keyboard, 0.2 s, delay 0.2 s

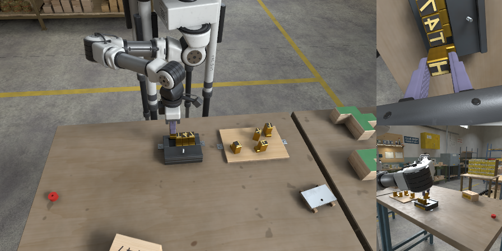R -35 651 586, 0 100 0, 8 0 -100, 28. Base. Camera 1623, 2 74 67, 100 -3 0

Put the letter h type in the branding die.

> x28
